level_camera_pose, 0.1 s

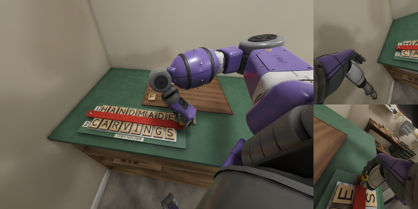R 111 385 256, 0 100 -1, 91 0 -40, 20, tips 15 29 124, 24 63 126, 5 64 125, -10 43 55. L -397 201 48, 0 100 0, 64 0 -76, 96, tips 15 12 123, 21 -106 124, 4 -106 125, -13 -107 122. Base. Head -40 47. Camera 448, 0 73 68, 100 0 0
R528596314500600499591500460020t500500500i500500500m500500500r500500500 L401550262500600500564500424096t500500500i500500500m500500500r500500500 B500500500 E500500

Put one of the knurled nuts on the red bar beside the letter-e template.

R528597314500600499592500460005t501516495i499491497m500492497
